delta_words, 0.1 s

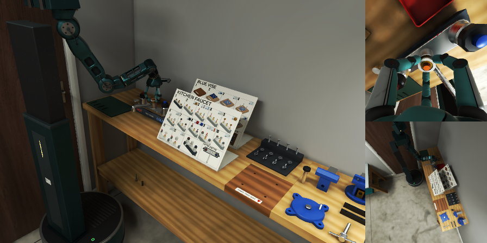R -145 668 1611, 0 100 0, -30 0 -95, 35, tips 0 -22 152, 21 12 151, -26 15 152. Base. Camera 791, 2 45 89, 100 -5 0

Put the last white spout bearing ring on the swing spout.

R left 1 down 9 tipaway 0 close 15t500508497i491494496m511493496 B500500500
